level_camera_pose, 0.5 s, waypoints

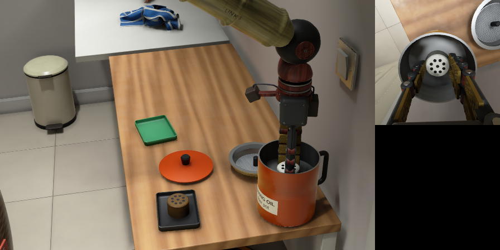R 185 696 952, 0 100 0, 14 0 99, 46. Camera 816, -2 53 85, 100 4 0
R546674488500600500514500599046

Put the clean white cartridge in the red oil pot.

R546675488500600500514500599060
